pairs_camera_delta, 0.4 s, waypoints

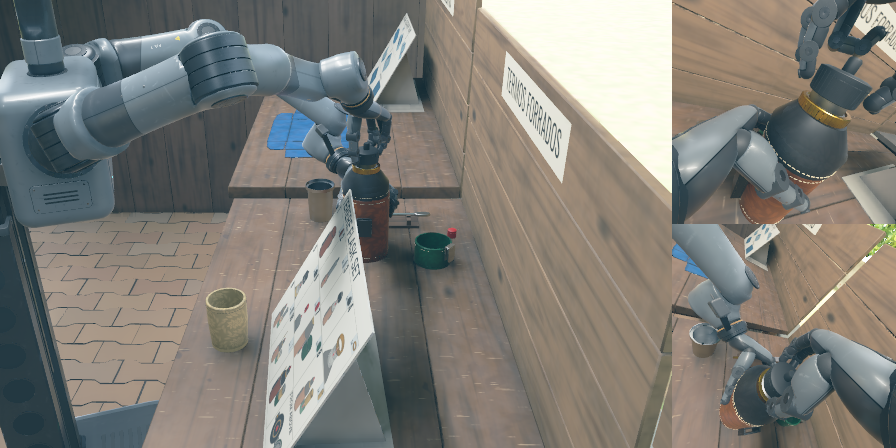R 62 -151 1408, -1 88 48, 59 -39 71, 56, tips 17 10 123, 27 83 125, 6 83 125, -13 40 66. L 69 -43 1472, 0 84 -55, -100 1 0, 96, tips 17 12 122, 29 -107 123, 6 -99 125, -17 -97 121. Base. Camera 750, -1 -89 -46

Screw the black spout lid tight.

R: position x=+2 y=+0 z=-1 rotation rx=-0.5 ry=-35.4 rz=-19.0 grip=-1 thumb thumb_x=+0 thumb_y=-1 thumb_z=+0 index index_x=+0 index_y=+0 index_z=+0 middle middle_x=+0 middle_y=+0 middle_z=+0 ring ring_x=+0 ring_y=+0 ring_z=+0 | L: position x=+1 y=+1 z=+0 rotation rx=+0.0 ry=+0.1 rz=-0.3 grip=-12 thumb thumb_x=-1 thumb_y=-24 thumb_z=+3 index index_x=-1 index_y=+22 index_z=+5 middle middle_x=+0 middle_y=+14 middle_z=+1 ring ring_x=+0 ring_y=+0 ring_z=+0 | base forward=+0 left=+0 turn_left=+0.0
